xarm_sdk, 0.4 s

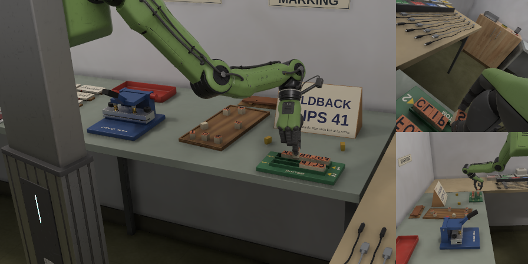R 396 -475 84, 6 -10 -99, -94 -35 -2, 8, tips 15 30 124, 15 62 126, 6 45 64, -10 42 56. Base. Camera -899 -1236 813, 69 60 -41, 64 -77 -6
arm.set_servo_cartesian([395.8, -474.8, 84.3, -179.0, -6.7, -69.4])
arm.set_gripper_position(75)
arm.move_thumb(15.1, 29.7, 124.4)
arm.move_index(15.3, 61.6, 125.6)
arm.move_middle(6.5, 44.6, 63.6)
arm.move_ring(-9.8, 42.2, 56.2)
base.move(0.0, 0.0, 0.0)

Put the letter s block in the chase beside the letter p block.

arm.set_servo_cartesian([399.5, -474.5, 73.2, -181.7, -5.3, -79.8])
arm.set_gripper_position(0)
arm.move_thumb(16.1, 41.9, 121.3)
arm.move_index(17.4, 50.9, 122.2)
arm.move_middle(6.4, 44.1, 63.6)
arm.move_ring(-9.8, 41.8, 56.4)
